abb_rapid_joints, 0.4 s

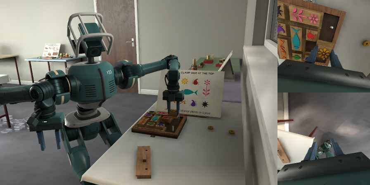R joints 111 69 -99 101 -81 99 -118, 430 -371 168, -1 0 -100, -50 -87 1, 46. L joints 121 74 -121 123 -84 85 -13, 365 319 97, 1 0 -100, 87 50 1, 39. Torso joints 258. Base. Camera 1231 -543 580, -78 56 -29, 60 80 -4
T_ROB_R: MoveAbsJ [110.7,69.3,-98.8,101.5,-80.7,99.4,-118.0], vmax, fine, tool0;
T_ROB_R: g_MoveTo 45.8;
T_ROB_L: MoveAbsJ [121.5,73.7,-120.9,122.9,-83.5,84.9,-13.4], vmax, fine, tool0;
T_ROB_L: g_MoveTo 38.7;
Set_torso [258.4];
Set_base [0.0,0.0,0.0];

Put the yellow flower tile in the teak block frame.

T_ROB_R: MoveAbsJ [110.8,69.3,-98.7,101.5,-80.7,99.5,-118.0], vmax, fine, tool0;
T_ROB_L: MoveAbsJ [118.9,69.5,-123.4,131.5,-86.5,78.9,-0.6], vmax, fine, tool0;
T_ROB_L: g_MoveTo 28.8;
